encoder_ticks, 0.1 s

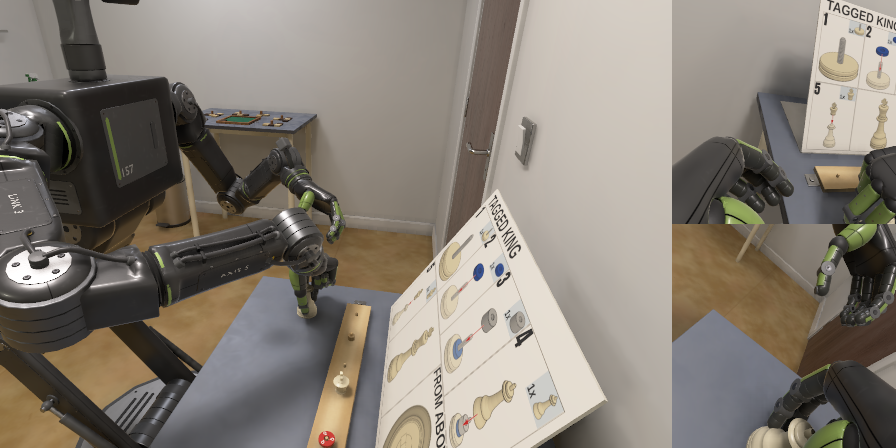R joints 69 40 -79 93 100 -60 -47, 462 -88 26, 2 1 -100, -1 100 1, 22, tips 14 27 124, 24 63 125, 7 65 125, -10 41 57, -22 41 52. L joints 13 25 -18 126 40 -66 60, 445 59 97, 7 -78 -62, -100 -9 0, 42, tips 15 -19 124, 21 -75 125, 4 -75 125, -12 -76 122, -28 -78 109. Torso joints 414. Base. Camera 627 -681 481, -17 89 -43, 98 20 2
2834,2508,1151,3106,3186,1368,1513,22,14,27,124,24,63,125,7,65,125,-10,41,57,-22,41,52,2199,2331,1844,3486,2502,1292,2735,42,15,-19,124,21,-75,125,4,-75,125,-12,-76,122,-28,-78,109,414,0,0,2048

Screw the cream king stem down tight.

2818,2554,1109,3216,2955,1489,1916,7,18,58,112,21,49,120,6,50,118,-10,42,56,-21,41,52,2201,2331,1844,3483,2503,1291,2735,42,15,-18,124,21,-76,125,4,-75,125,-12,-77,122,-28,-77,109,413,0,0,2048
